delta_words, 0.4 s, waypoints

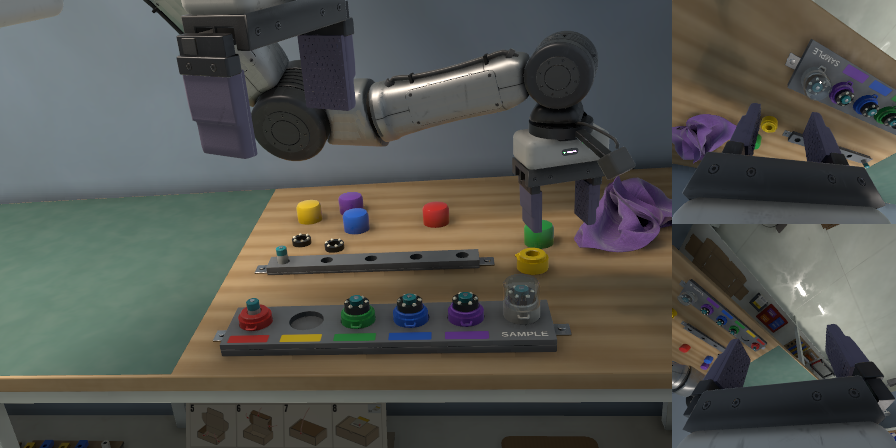R -49 118 454, 0 100 0, -59 0 -81, 94. L 227 360 774, 0 100 0, -99 0 -12, 54. Base. Camera 500, -5 41 91, 99 11 0

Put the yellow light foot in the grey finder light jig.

R right 0 L right 2 down 79 away 116 ccw 7 B500500500
